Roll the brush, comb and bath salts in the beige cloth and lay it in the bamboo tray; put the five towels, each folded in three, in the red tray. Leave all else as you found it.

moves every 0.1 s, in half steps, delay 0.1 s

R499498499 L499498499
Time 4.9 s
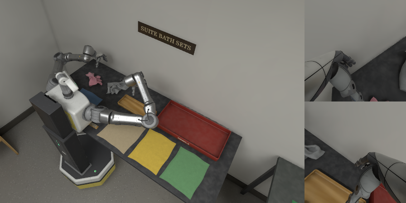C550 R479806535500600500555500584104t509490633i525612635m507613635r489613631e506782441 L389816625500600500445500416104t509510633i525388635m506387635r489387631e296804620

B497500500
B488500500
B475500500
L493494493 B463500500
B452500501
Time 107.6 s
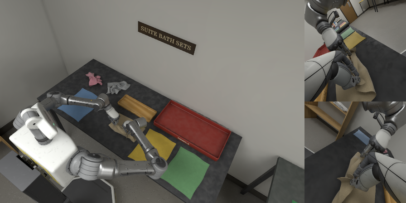C550 R465844455500600500416500555000t517541634i518556636m507549568r489546560e516784361 L436843474500600500417500555000t518456633i520441634m507451567r489453560e329790487

Rt502521492 Lt502483493
R499498501t502521492 Lt502483493
R499498501497500503500t502521492 L500500503497500503500t502483493
R500498503492500506500t502521492 L503500506494500506500t502483493
R503498506487500507500t502521492 L507498510490500507500t502483493
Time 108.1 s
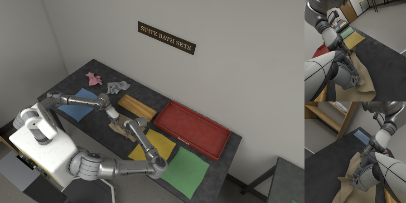C550 R465844455499600498416500555000t517541634i518556636m507549568r489546560e516784362 L436843475499600498417500555000t518456633i520441634m507451567r489453560e330790487

R506500508482500510500t502521492 L509498514486500509500t502483493
R507502510478500515500t502521492 L510500518482500513500t502483493
R507500513475500518500t502521492 L512502520478498515500t502483493
R507500513475500518500t502521492 L512500520478500515500t502483493
R507500513473500516500t502521492 L510500518478500515500t502483493
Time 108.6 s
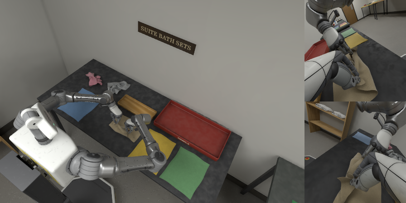C550 R466844457485596478417500555000t517541634i518556636m507549568r489546560e514782373 L439844479487597481417500555000t518456633i520441634m507451567r489453560e340787489

R506502511472500518500t502521492 L510500515478500515500t502483493
R506502511472500518500t502521492 L507504515479500516500t502483493
R507502510473500516500t502521492 L507504515479500516500t502483493
R507502510473500516500t502521492 L507504513478500515500t502483493
R507504510472500518500t502521492 L507504513478500515500t502483493
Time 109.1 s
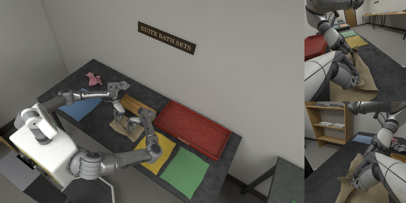C550 R468845459470584455417500555000t517541634i518556636m507549568r489546560e507783386 L441845483475589461417500555000t518456633i520441634m507451567r489453560e354785488

R504504510473500516500t502521492 L506506511481500515500t502483493
R503506508476500513500t502521492 L504504510482500513500t502483493
R504504507479500513500t502521492 L502504507485500513500t502483493
R503504503483498512500t502521492 L502504504488500510500t502483493
R501502501487498507500t502521492 L500502503490500507500t502483493
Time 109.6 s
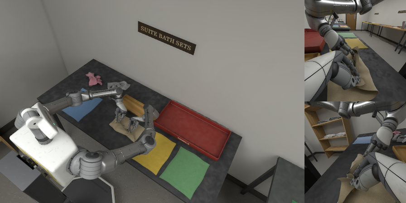C550 R469846461459568439417499555000t517541634i518556636m507549568r489546560e497783400 L442846485465577447416500555000t517456633i520441634m507451567r489453560e370783483

R499500499492500503500t502521492 L497500500494500506500t502483493
R499498499496500502500t502521492 Lt502483493
R497498497497498500500t502521492 L497498497499502501500t502483493
Rt502521492 Lt501483493
Rt502521492 L498496496500500500500t501483493
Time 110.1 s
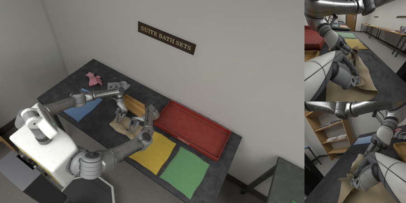C550 R469846462458564436416500555000t517541634i518556636m507549568r489546560e494783403 L442846485463574444417500555000t517456633i520441634m507451567r489453560e375781482

Rt502521492 L496496496t501483493
Rt502521492 Lt501483493
R497496497t502521492 Lt501483493
Rt502521492 Lt502483493
Rt502521492 Lt502483493
Rt502521492 Lt501483493
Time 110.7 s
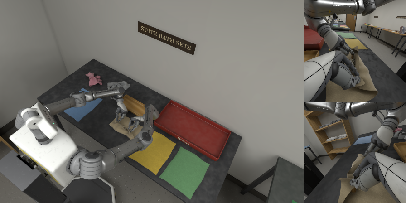C550 R469846462458564436416500555000t517541634i518556636m507549568r489546560e494783404 L442846485463574444417500555000t517456633i520441634m507451567r489453560e375781482

Rt502521492 L496496496t501483493
Rt502521492 Lt501483493
Rt502521492 Lt502483493
Rt502521492 Lt502483493
Rt502521492 Lt502483493
Rt502521492 Lt501483493
Rt502521492 Lt501483493
Rt502521492 Lt502483493
Rt502521492 Lt502483493
Rt502521492 Lt502483493
Rt502521492 Lt501483493
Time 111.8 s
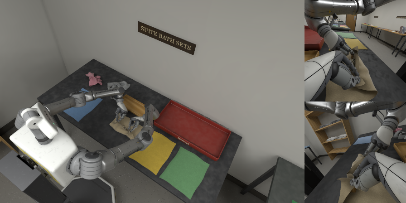C550 R469846462458564436416500555000t517541634i518556636m507549568r489546560e494783404 L442846485463574444417500555000t517456633i520441634m507451567r489453560e374781482

Rt502521492 Lt501483493
Rt502521492 Lt502483493
Rt502521492 Lt502483493
Rt502521492 Lt502483493
Rt502520493i503479491 Lt501483493
Rt500509496i501491496m500499504r500499503 Lt501483493
Rt499494499i499509499m500498508r500499507 Lt502483493
Rt498485500i498519500m500499507r500499508 Lt502483493
Rt497483501i498521500m500500505r500499506 Lt501483493
Rt498488501r500499505 Lt502483493
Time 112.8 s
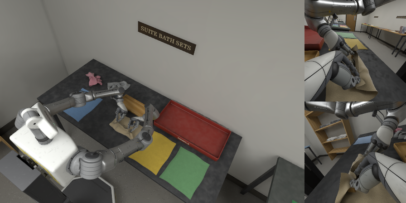C550 R469846462458564436416500555009t516532634i517568635m507547575r489545567e494783404 L442846485463574444417500555000t518456633i520441634m507451567r489453560e374781482

Rt499496500i499505500m500500502r500499503 Lt502483493
Rm500500502 Lt502483493
Ri500499500m500500502 Lt502483493
Rm500500502 Lt502483493
Rm500500502 Lt502483493
